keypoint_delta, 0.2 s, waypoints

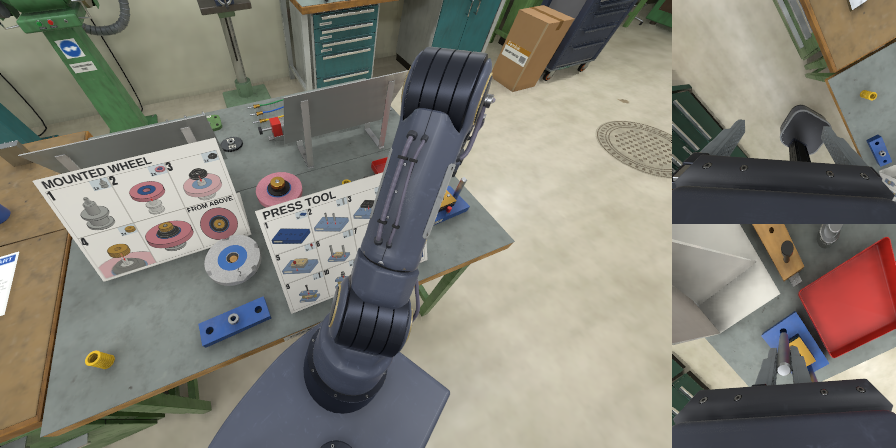R 282 582 562, 0 100 0, 7 0 100, 18. L -602 412 -208, 0 100 0, 23 0 97, 110. Base. Head -52 55. Camera 739, 0 82 58, 100 0 0

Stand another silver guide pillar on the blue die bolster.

R506530499501500516498500481 L500500500 B500500500 E503500
